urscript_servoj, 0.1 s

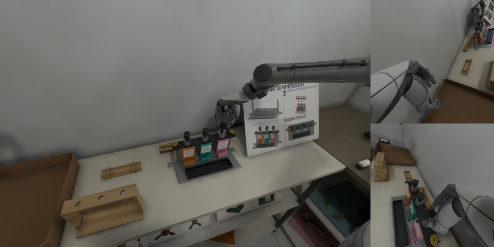R joints 88 87 -93 112 125 -41 -15, 579 -311 170, -19 17 -97, 69 72 -1, 7, tips 16 34 133, 19 66 136, 7 48 68, -11 47 60. L joints 111 105 -97 119 112 -55 -1, 546 414 328, 0 0 -100, -83 56 0, 40, tips 14 -23 134, 26 -79 135, 7 -79 135, -11 -43 71. Torso joints 693. Base. Head -16 39. Camera 137 -24 580, 75 -22 -63, -28 -96 0
servoj([1.5387, 1.5174, -1.6226, 1.9556, 2.1821, -0.7088, -0.2607]) # right
rq_move(237) # right
set_thumb([0.016, 0.034, 0.133]) # right
set_index([0.019, 0.066, 0.136]) # right
set_middle([0.007, 0.048, 0.068]) # right
set_ring([-0.011, 0.047, 0.060]) # right
servoj([1.9296, 1.8307, -1.6907, 2.0754, 1.9578, -0.9649, -0.0128]) # left
rq_move(156) # left
set_thumb([0.014, -0.023, 0.134]) # left
set_index([0.026, -0.079, 0.135]) # left
set_middle([0.007, -0.079, 0.135]) # left
set_ring([-0.011, -0.043, 0.071]) # left
set_torso([0.693])
set_base([0.000, 0.000, 0.0000])
set_head([-0.2825, 0.6724])

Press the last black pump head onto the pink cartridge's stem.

servoj([1.5349, 1.5159, -1.6225, 1.9549, 2.1803, -0.7064, -0.2618]) # right
rq_move(255) # right
set_thumb([0.018, 0.062, 0.122]) # right
set_index([0.022, 0.037, 0.122]) # right
rq_move(155) # left
set_middle([0.007, -0.079, 0.136]) # left
set_base([0.000, 0.000, -0.0001])
